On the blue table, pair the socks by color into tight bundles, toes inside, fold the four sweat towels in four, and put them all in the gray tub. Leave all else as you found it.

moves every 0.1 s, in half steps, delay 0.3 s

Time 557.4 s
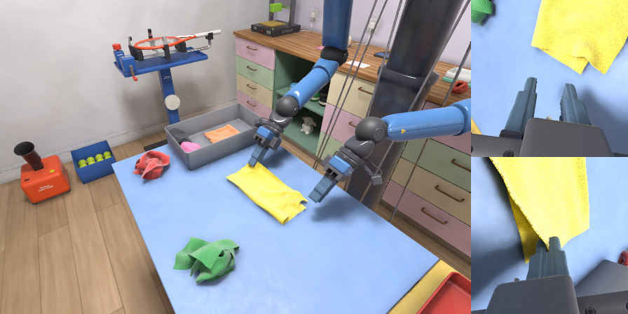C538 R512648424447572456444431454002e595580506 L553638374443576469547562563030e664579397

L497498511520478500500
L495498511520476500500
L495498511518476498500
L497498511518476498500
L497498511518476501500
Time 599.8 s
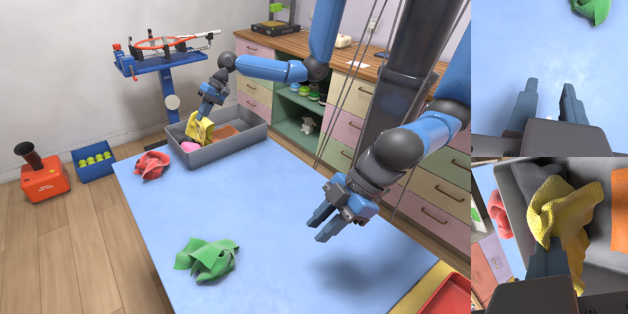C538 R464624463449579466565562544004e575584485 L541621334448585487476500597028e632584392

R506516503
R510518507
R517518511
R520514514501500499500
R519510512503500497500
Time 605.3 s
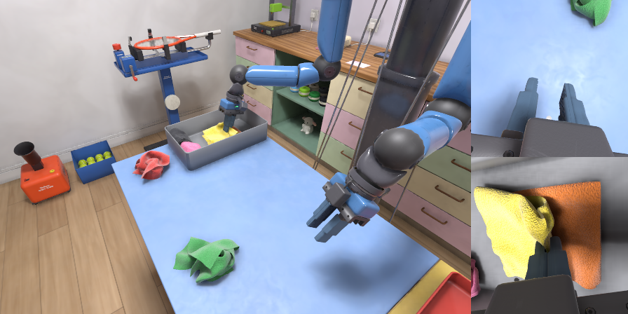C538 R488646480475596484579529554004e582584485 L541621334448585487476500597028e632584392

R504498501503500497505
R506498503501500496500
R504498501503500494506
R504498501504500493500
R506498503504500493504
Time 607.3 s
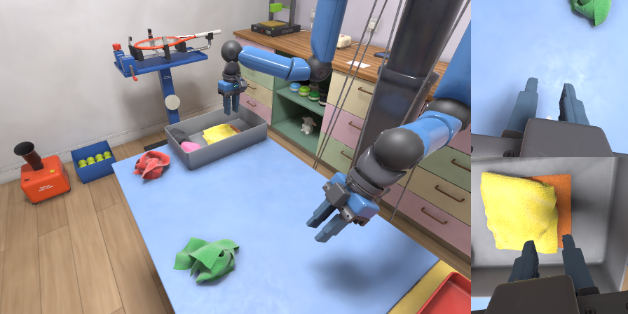C538 R493623480494600496574508567030e574584485 L541621334448585487476500597028e632584392

R492468470496480507500
R495482485497488503500
hold
hold
R500514508501508499503
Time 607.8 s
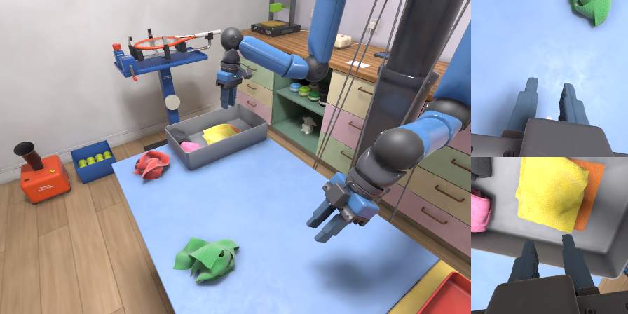C538 R491613472490599491558514580030e571584485 L541621334448585487476500597028e632584392

R500530517504516496507
R502542521505522491500
R502548524505524491511
R502552527505524491500
R502552524505524491503
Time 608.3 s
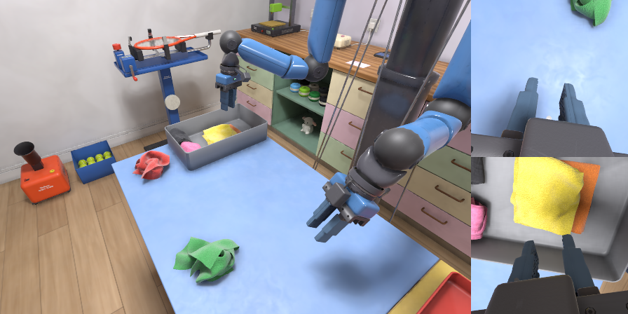C538 R491621475493600495568508573034e571584485 L541621334448585487476500597028e632584392

R502546518504520493500
R502540513503516494500
R502536507504510496500
R501532501504504496500
R500528500503502497500
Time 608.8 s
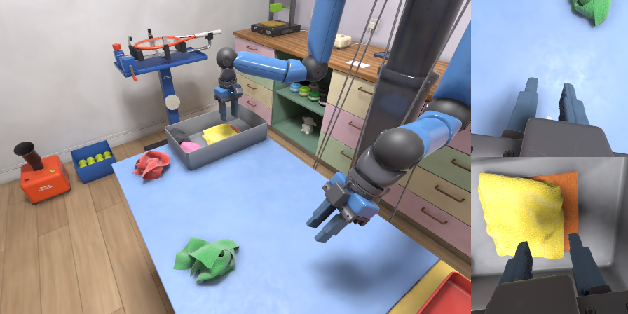C538 R491634481500600500581500558044e571584485 L541621334448585487476500597028e632584392

R501526501503502497500
R501526501501502499500
R501524501501502499500
R501518501501502499500
R500512500
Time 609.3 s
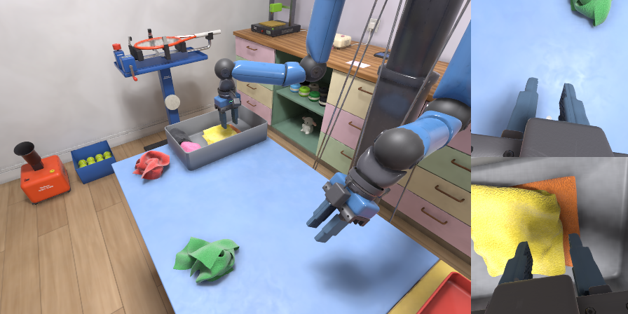C538 R492642481503600502582496556044e570584485 L541621334448585487476500597028e632584392

R501508499
hold
hold
hold
R500504500
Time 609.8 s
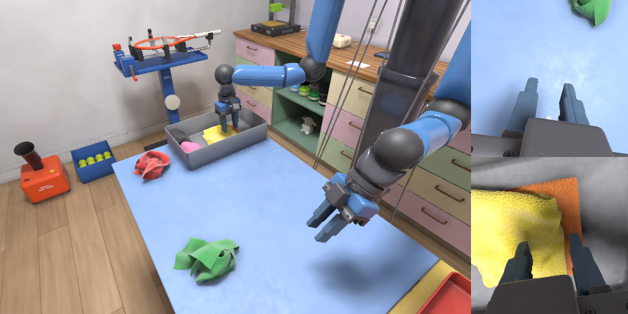C538 R492645481504600503583496556044e569584485 L541621334448585487476500597028e632584392

R500510500500500497500
R500512500
R501512501500502500494
R500508500
R499504499500500500488
R496502499
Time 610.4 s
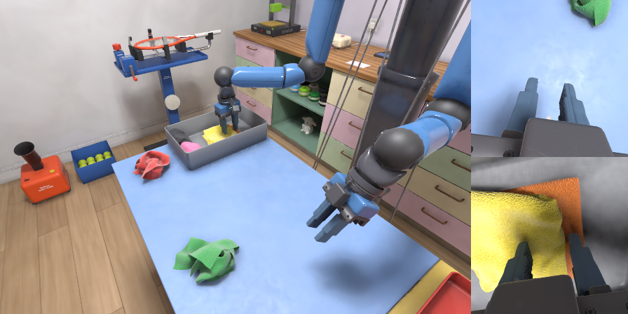C538 R492647481505600503583495555044e569584485 L541621334448585487476500597028e632584392

R494502497500500500493
R493502496
R493500496500500500495
R496500496
R496500496500500500495
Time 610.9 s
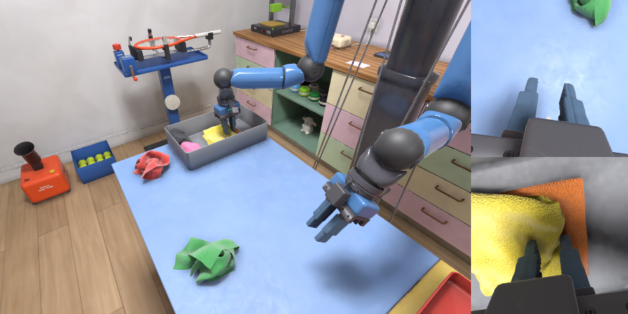C538 R491648480505600503583495555020e568584485 L541621334448585487476500597028e632584392

R496500496
R496500496500500500495
R494502497
hold
R499500499
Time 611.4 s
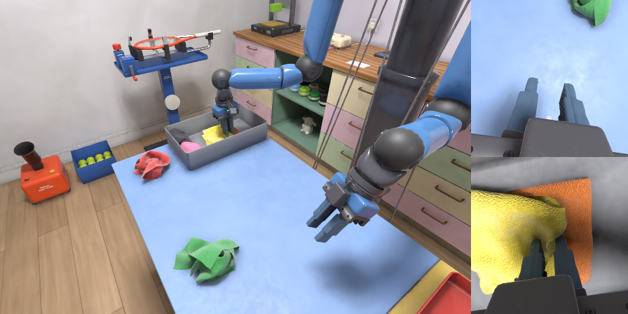C538 R489648479505600503583495555010e566584484 L541621334448585487476500597028e632584392

hold
hold
R500498500500500500495
R500500500500500500495
R500500500500500500495
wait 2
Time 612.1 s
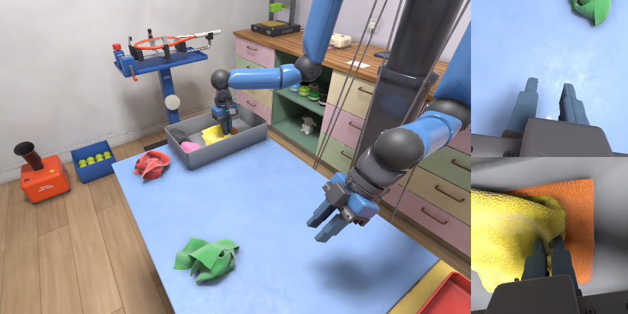C538 R489649479505600503583495555004e565584484 L541621334448585487476500597028e632584392

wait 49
R497492500499500501500
R494482497499500504500
R493476496497500506500
R493472493496500507500
R491470495495498509500
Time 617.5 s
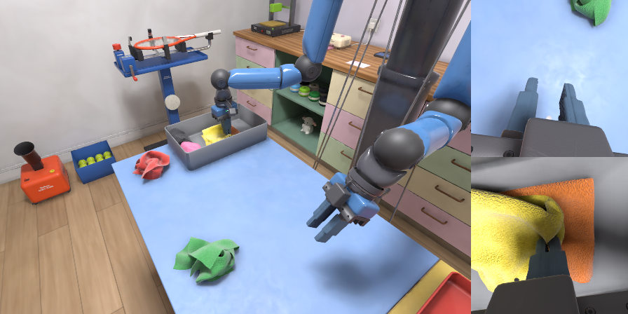C538 R488646478503600502583496555002e566584484 L541621334448585487476500597028e632584392

R490468493495498509500
R489466492496500507500
R489466492496500507500
R486464492495500509500
R484460490493500510500
